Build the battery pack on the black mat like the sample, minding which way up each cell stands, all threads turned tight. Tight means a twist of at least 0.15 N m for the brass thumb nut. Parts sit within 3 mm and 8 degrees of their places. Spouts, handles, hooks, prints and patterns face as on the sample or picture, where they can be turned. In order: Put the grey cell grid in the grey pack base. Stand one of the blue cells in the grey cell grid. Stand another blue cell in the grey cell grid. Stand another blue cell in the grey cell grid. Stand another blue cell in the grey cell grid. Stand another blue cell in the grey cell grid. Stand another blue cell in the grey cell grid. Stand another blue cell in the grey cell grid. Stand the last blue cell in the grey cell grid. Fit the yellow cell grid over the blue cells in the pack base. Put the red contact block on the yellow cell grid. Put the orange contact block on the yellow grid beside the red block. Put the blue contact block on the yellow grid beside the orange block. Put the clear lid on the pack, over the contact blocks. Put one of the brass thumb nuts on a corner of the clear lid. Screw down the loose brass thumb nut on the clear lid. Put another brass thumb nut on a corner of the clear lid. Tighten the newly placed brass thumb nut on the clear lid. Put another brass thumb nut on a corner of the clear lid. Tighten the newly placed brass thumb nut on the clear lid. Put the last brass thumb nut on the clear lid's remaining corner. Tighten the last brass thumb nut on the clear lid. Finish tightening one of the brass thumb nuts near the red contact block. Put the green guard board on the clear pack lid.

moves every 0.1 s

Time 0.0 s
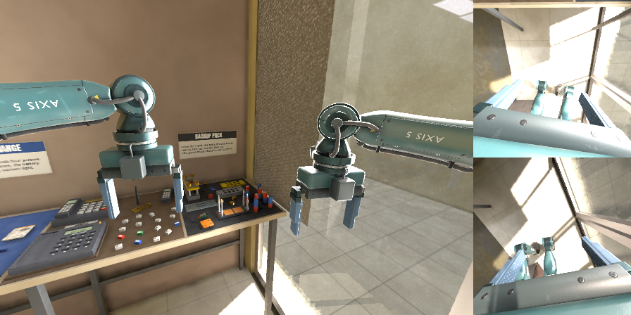C516 R543561334500600500598500518110e605518294 L455550333500600500598500517110e404507278 E490516

hold
B502500501
B508501503
B517503506
B525504509
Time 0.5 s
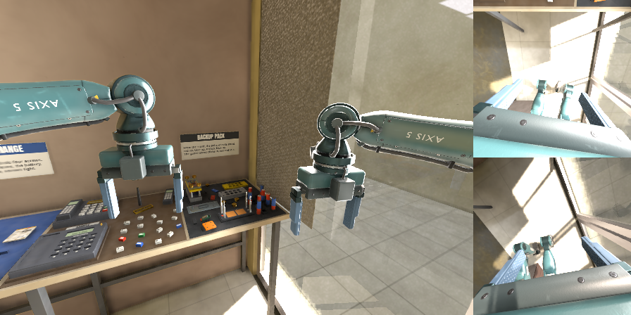C515 R542561335500600500599500517110e605519293 L455551334500600500599500517110e404508279 E490516

B532506513
B539507516
B546508518
B552509519
B557510521
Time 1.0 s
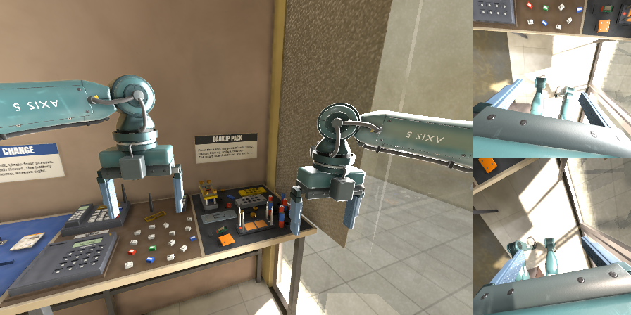C515 R538564334500600500599500517110e602521289 L450553333500600500599500517110e401510276 E490516

B561511523
B563511525
B566512526
B567512526
B568513526
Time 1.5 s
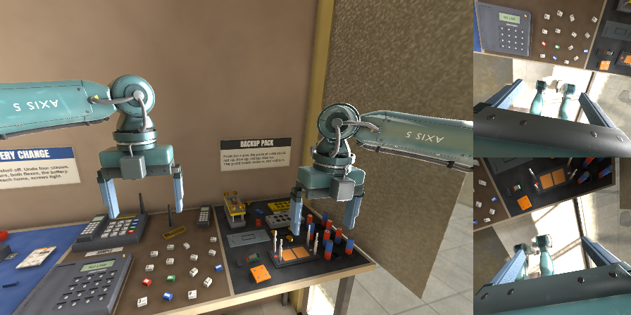C515 R543558337500600500598500518110e608515292 L455548335500600500598500518110e407504277 E490516

B567513526
B566512526
B563511524
B559510523
B555510521
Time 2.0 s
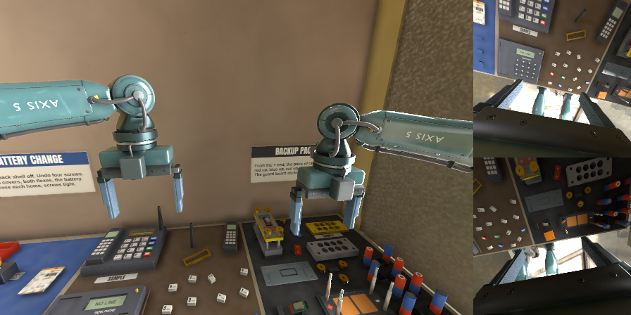C517 R543567338500600499598500518110e607524294 L455557337500600500599500517110e406513280 E490516

B549509519
B543508517
B537506515
B530505512
B522504508
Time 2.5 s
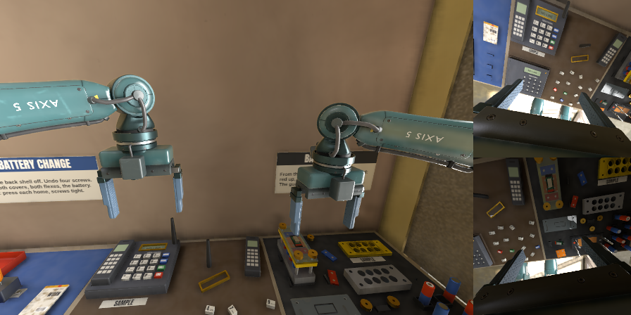C516 R540558330500600499598500518110e604515288 L453548328500600500598500517110e403504272 E490516

B514502505
B507501502
hold
hold
hold
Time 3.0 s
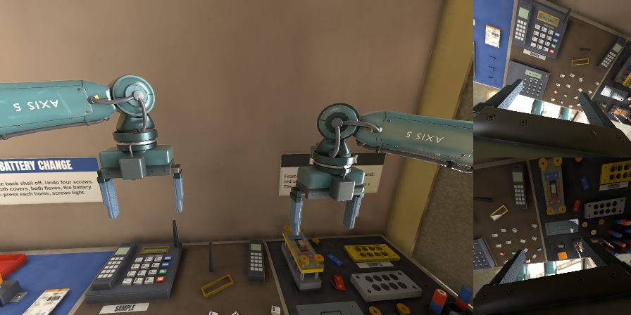C516 R545564335500600500598500519110e608521296 L458554332500600500598500518110e408510277 E490516

hold
hold
E486508
E459523
E425541
E397557
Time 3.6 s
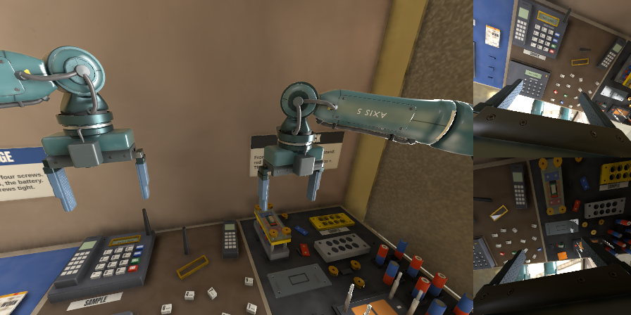C521 R528560335500600500595500531110e596517304 L442550322500600500595500531110e399506260 E479522

E381565
E384564
E404553
E437534
hold
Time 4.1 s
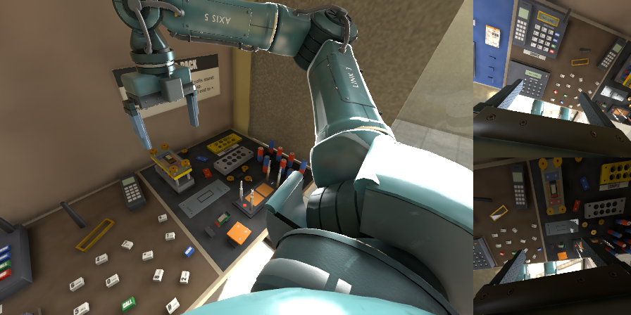C539 R464555334500600500562500578110e537512346 L399545275500600500562500578110e398501201 E449539

hold
hold
hold
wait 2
R503499508500507500466
R506497519500517500500
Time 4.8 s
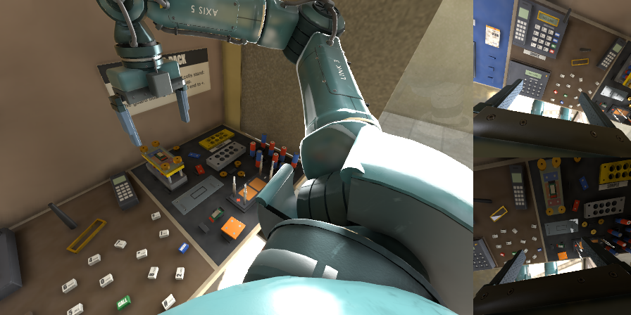C539 R460551336500600500564500577110e533508347 L395540275500600500561500579110e395497200 E447539

R511495534500530500500
R514494546500541500500
R516494551500546500500e513501499
R516494550500545500500
R512494538501534500500
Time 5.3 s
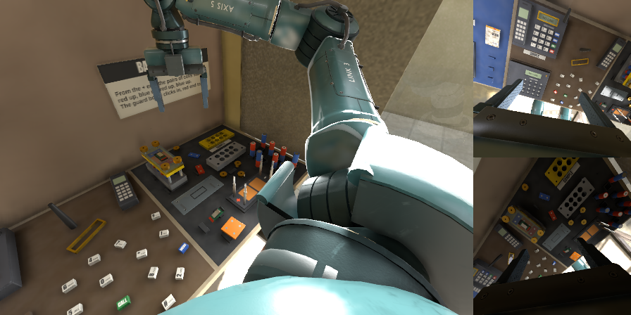C539 R468547360500600499599500512089e540510347 L396540275500600500561500579110e395497200 E447539

R507497524501521500500
R503498511501510500500
R501500503500503500500
R500500500
hold
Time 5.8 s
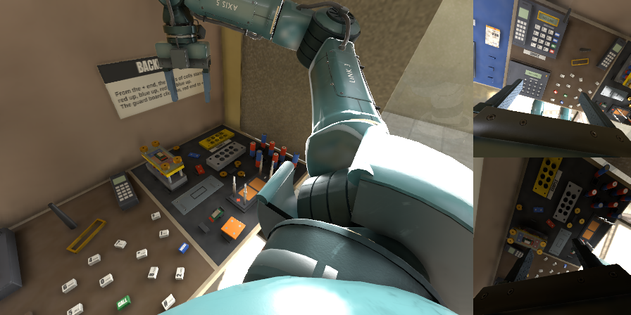C539 R470546367500600500600500492076e540510347 L395540275500600500561500579110e395497200 E447539

hold
R503507502500503500491
R507516506500506500500
R514530511500511500500
R520541515500516500500
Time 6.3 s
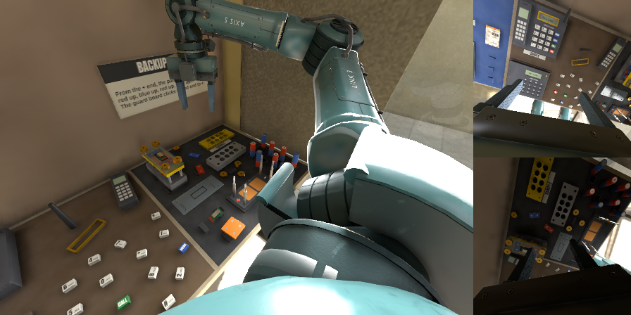C539 R474556370500600500598500479067e544514348 L396540275500600500561500579110e395497200 E447539

R522545517500518500500e522520501
R522546517500518500500e521517499
R522546517501518500500
R522546516501518500500
R522546516500518500500
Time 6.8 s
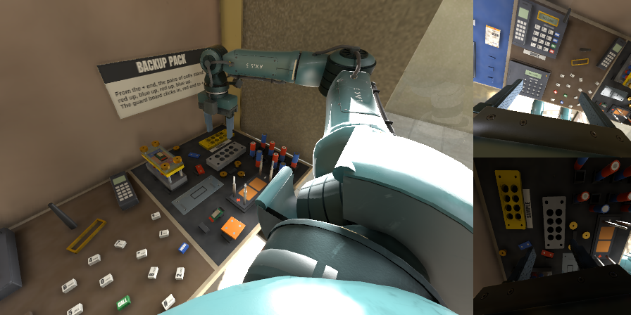C539 R487582379500600500585500447067e555525348 L396540275500600500561500579110e395497200 E447539

R521544516500517500500
R516535513500513500500
R510525508500508500500
R505513503
hold
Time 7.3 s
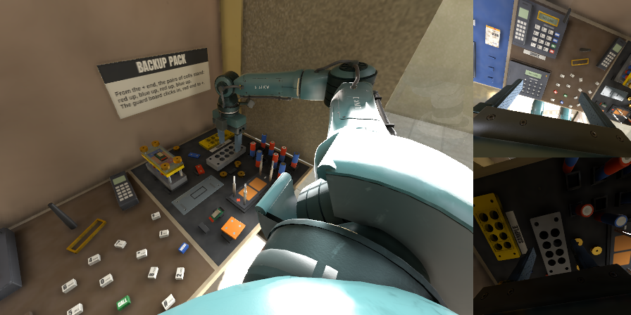C539 R494596384500600500574500433067e559531347 L396540275500600500561500579110e395497200 E447539

hold
hold
hold
R502498504500500500506
R505498506
R504504505
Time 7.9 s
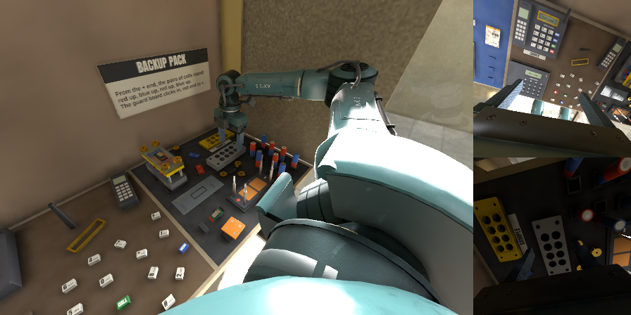C539 R495596385500600500574500433073e559531347 L396540275500600500561500579110e395497200 E447539

R501511502
R500515500
R500516500
R500513500
R500510500
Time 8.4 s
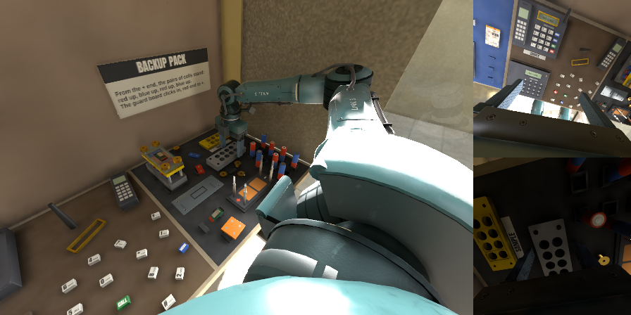C539 R495603386500600500574500433073e558532348 L396540275500600500561500579110e395497200 E447539

hold
hold
R500500500500500501476
hold
R500500500500500500500
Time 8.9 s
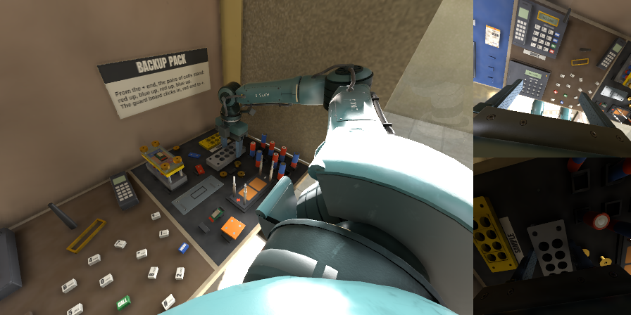C539 R495604386499600500574501433060e558533348 L396540275500600500561500579110e395497200 E447539

hold
R500499500
R500492500
R500482500
R500467499
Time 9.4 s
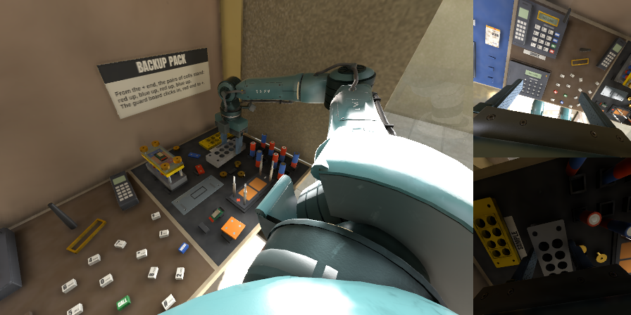C539 R495599386500600500574500433059e559532347 L395540275500600500561500579110e395497200 E447539

R501455497
R504454488
R509462477500501500500
R514478465
R517493458499501499500
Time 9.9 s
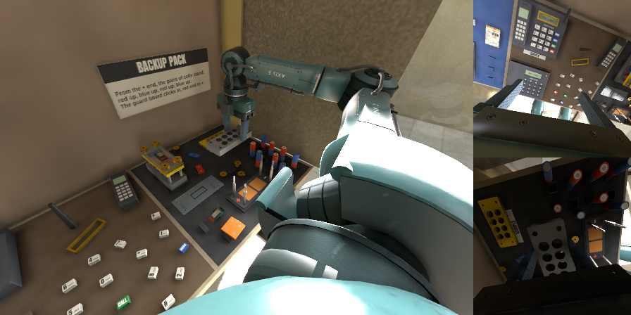C539 R499580373499600501574501432059e567533344 L396540275500600500561500579110e395497200 E447539

R514502466499501499500
R509505479499501500500
R504505489
hold
hold
R500500500
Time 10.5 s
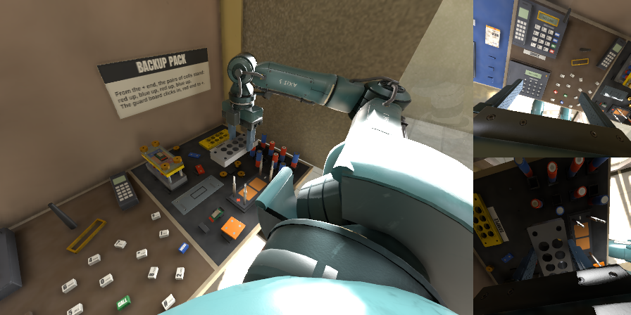C539 R503581365500600500573500431059e573538340 L396540275500600500561500579110e395497200 E447539

hold
hold
R504500495
R510500488
R517499479
R522500472
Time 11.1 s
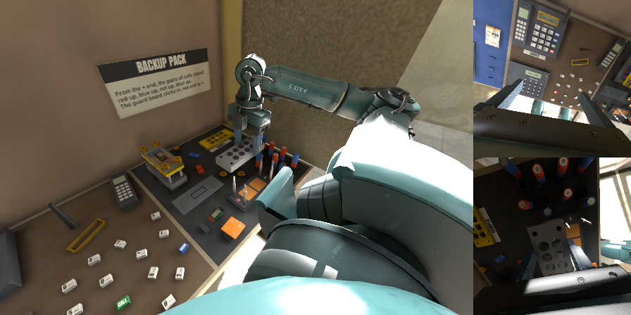C539 R508581358499600500573501432059e577542337 L396540275500600500561500579110e395497200 E447539

R524500469e521524480
R522501471e517521481
R514503481e513511486
R507504491e508503492
R503502497
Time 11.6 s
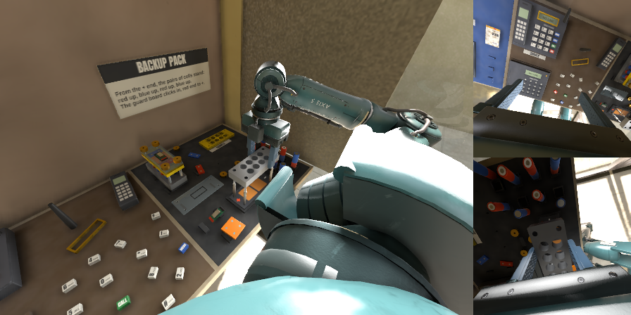C539 R516582347500600500573500431059e586550328 L395540275500600500561500579110e395497200 E447539

hold
R500500500
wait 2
R500502500
R500504500
R500505500
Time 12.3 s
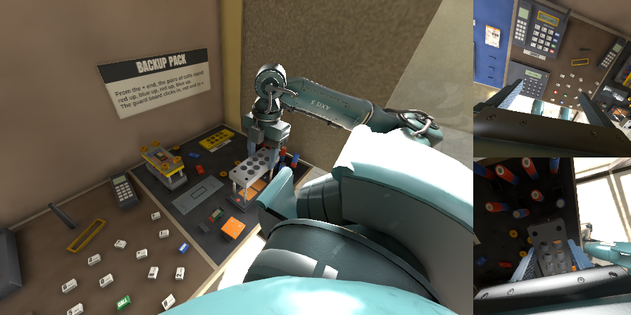C539 R516583347500600500573500431059e586550328 L396540275500600500561500579110e395497200 E447539

R500506500
R500506500
R500505500
R500505500
R500506500
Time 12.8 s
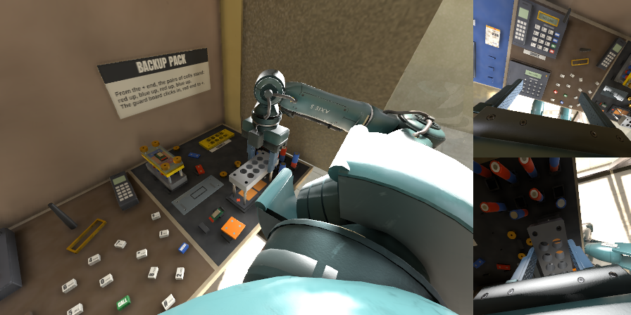C539 R516586347500600500573500431059e587550327 L395540275500600500561500579110e395497200 E447539

R500505500
R500505500
R500505500
R500505500
R500506500
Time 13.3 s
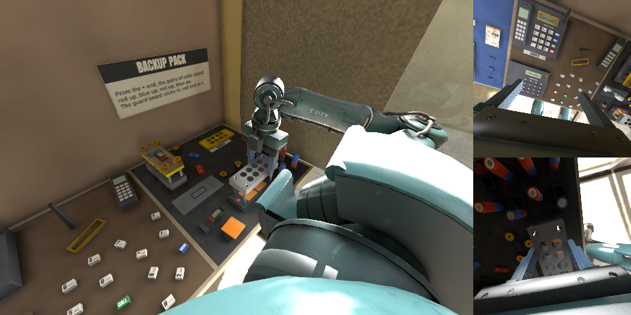C539 R516589347500600500573500431059e587550326 L396540275500600500561500579110e395497200 E447539

R500506500
R500500500
hold
hold
hold
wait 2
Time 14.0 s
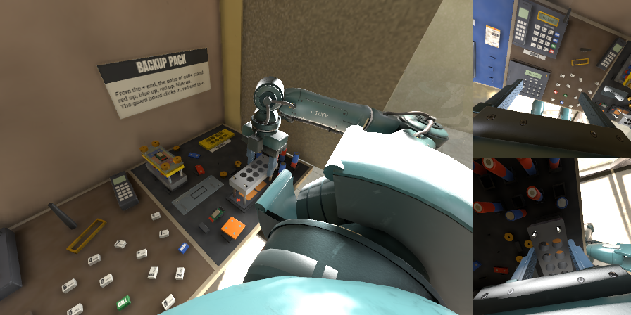C539 R516590347500600500573500432059e587550326 L396540275500600500561500579110e395497200 E447539

R500501500
hold
R500502501
hold
R500502500500501500500
R499502500
hold
R500502499500499500500
hold
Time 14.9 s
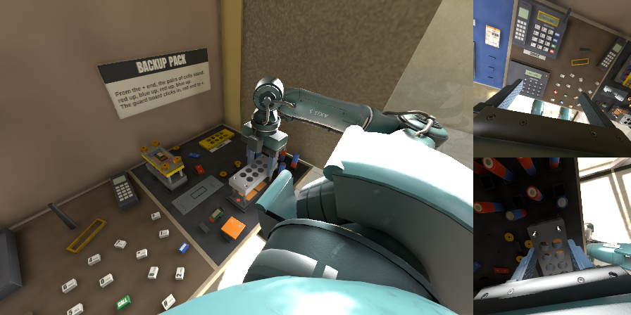C539 R516590347500600500573500431059e587550326 L395540275500600500561500579110e395497200 E447539

R501501499500500500500
R501500499500501500500
R501500500
hold
R501500501500499500500
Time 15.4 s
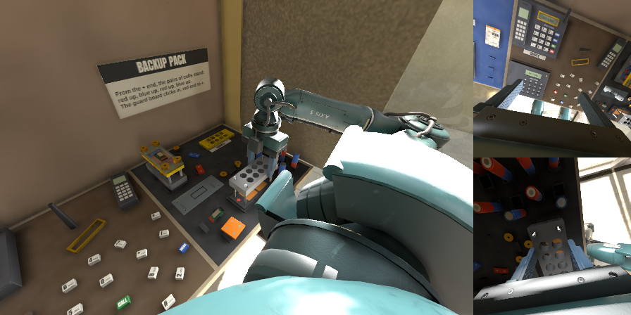C539 R517590347499600500572501431059e588550326 L395540275500600500561500579110e395497200 E447539

hold
R500500500500500499500
hold
hold
hold
hold
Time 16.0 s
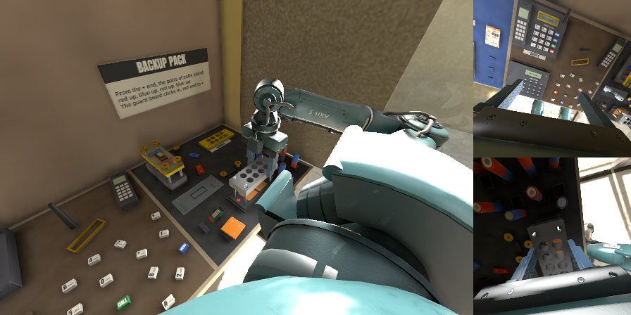C539 R516590347500600500573500431059e587550326 L396540275500600500561500579110e395497200 E447539

R500502500
R500503500
hold
hold
hold
R500505500
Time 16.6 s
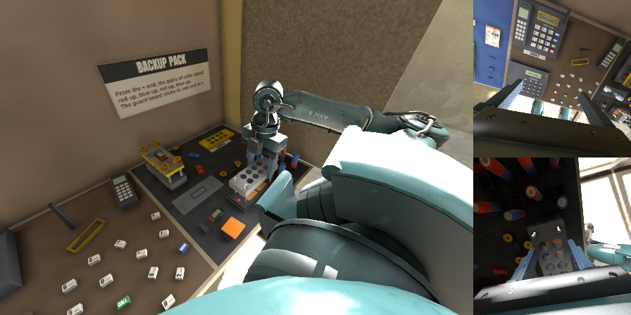C539 R516591347500600500573500431059e587550326 L396540275500600500561500579110e395497200 E447539

R500510500
R500513500
R500515500
R500517500
R500516501
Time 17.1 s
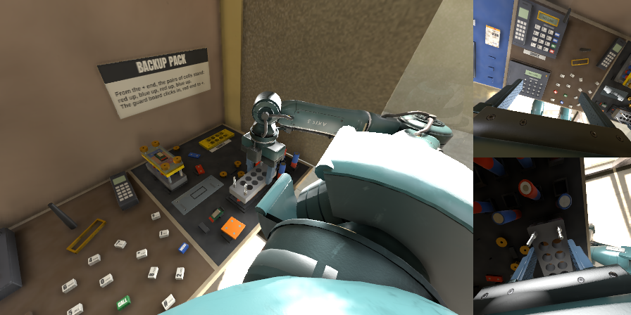C539 R516599347500600500573500431059e588549325 L396540275500600500561500579110e395497200 E447539

R500514500e500503499
R500511500
R500506500
hold
hold
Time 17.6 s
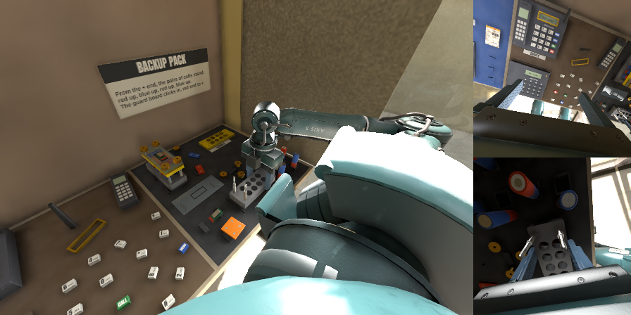C539 R516603347500600500573500432059e588550325 L395540275500600500561500579110e395497200 E447539

R500501500500500500510
R500501500500500500506
hold
hold
R500495500
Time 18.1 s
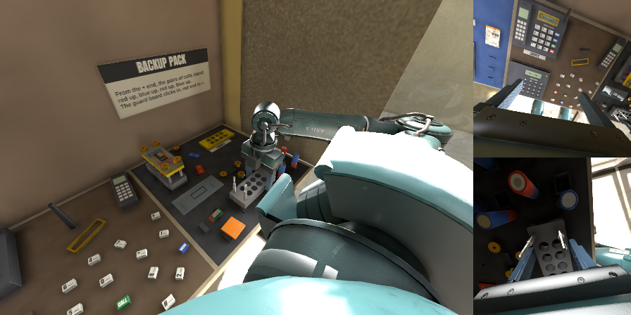C539 R516604347500600500573500432065e588550325 L395540275500600500561500579110e395497200 E447539

R500488500
R500475500
R501460500
R504457504
R510464512
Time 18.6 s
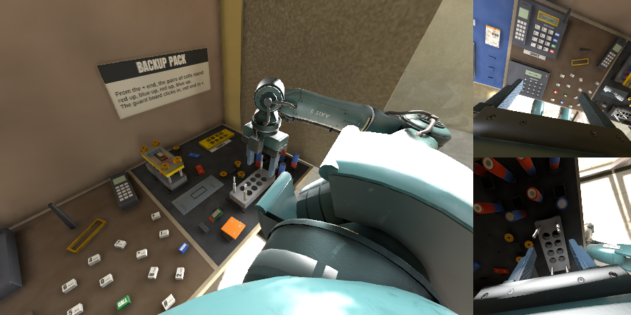C539 R517588348500600500573500431065e588549326 L395540275500600500561500579110e395497200 E447539

R519476523500500500467e503497497
R527490534e508492492
R529500537e509492491
R525505532
R517510522
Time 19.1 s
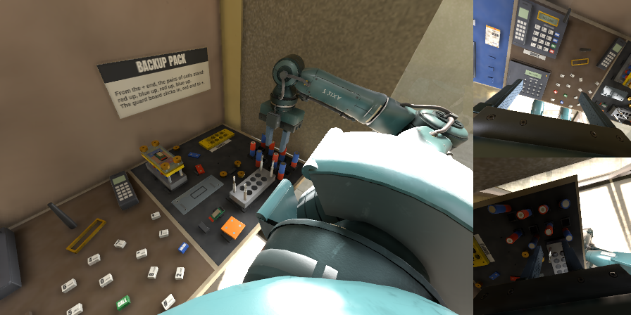C539 R529582363499600500573500431038e590546323 L395540275500600500561500579110e395497200 E447539

R508516511
R502514503
R500507500
hold
hold
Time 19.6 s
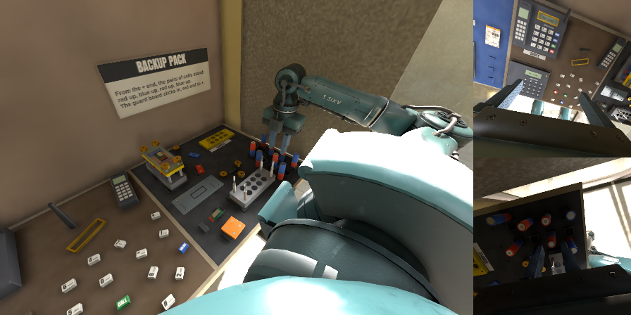C539 R532587367500600500573500432032e591546322 L396540275500600500561500579110e395497200 E447539

hold
hold
R500509500
R499517500
R499518500499500500500
R500515500
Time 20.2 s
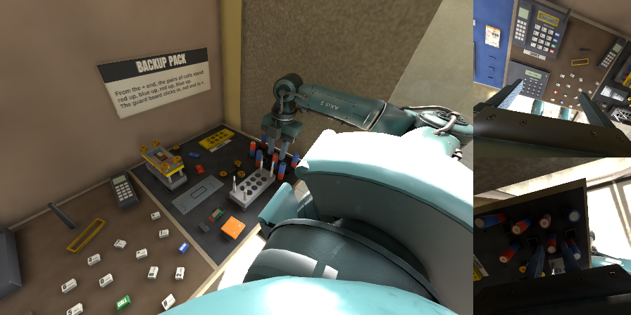C539 R532593367500600500573500432032e592546321 L396540275500600500561500579110e395497200 E447539

R500509500
R500503500500500500477
hold
hold
hold
